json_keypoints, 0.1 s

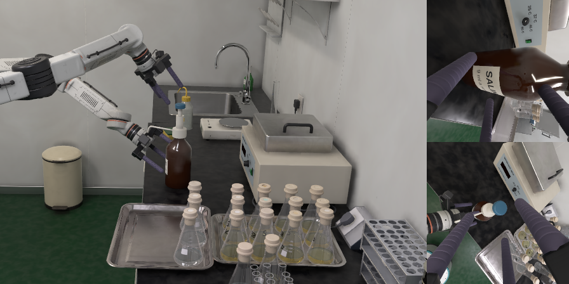R 801 229 1158, 57 18 -80, 76 25 60, 87. L 811 254 897, 80 -32 -50, 47 -18 86, 104. Camera 760 -1649 1643, 10 94 -33, 99 -9 5
{"right": {"points": [732.2, 207.0, 1254.4, 759.9, 215.8, 1126.3, 841.4, 242.0, 1190.4]}, "left": {"points": [715.1, 292.2, 957.2, 840.6, 242.6, 950.3, 781.9, 264.8, 842.9]}}

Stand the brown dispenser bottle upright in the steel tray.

{"right": {"points": [732.9, 206.9, 1246.2, 760.7, 215.8, 1118.1, 842.2, 242.0, 1182.3]}, "left": {"points": [714.3, 291.9, 958.2, 835.0, 243.9, 943.3, 786.7, 263.1, 853.2]}}
